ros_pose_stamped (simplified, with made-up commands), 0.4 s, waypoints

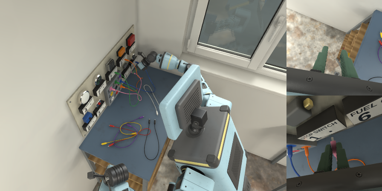R 722 -454 127, 60 29 -74, -1 -93 -37, 11. L 450 415 294, 41 9 -91, 18 -98 -1, 28. Base. Camera 177 586 1279, 25 -57 -78, -91 -42 1
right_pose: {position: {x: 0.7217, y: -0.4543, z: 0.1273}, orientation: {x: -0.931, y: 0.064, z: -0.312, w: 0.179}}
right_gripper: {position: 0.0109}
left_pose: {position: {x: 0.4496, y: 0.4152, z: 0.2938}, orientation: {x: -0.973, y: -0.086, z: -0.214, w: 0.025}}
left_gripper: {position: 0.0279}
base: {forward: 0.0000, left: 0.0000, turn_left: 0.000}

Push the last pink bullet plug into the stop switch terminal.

right_pose: {position: {x: 0.7356, y: -0.4541, z: 0.1278}, orientation: {x: -0.947, y: 0.060, z: -0.261, w: 0.178}}
right_gripper: {position: 0.0000}
left_pose: {position: {x: 0.4502, y: 0.4154, z: 0.2932}, orientation: {x: -0.973, y: -0.086, z: -0.214, w: 0.025}}
base: {forward: 0.0001, left: 0.0001, turn_left: 0.000}
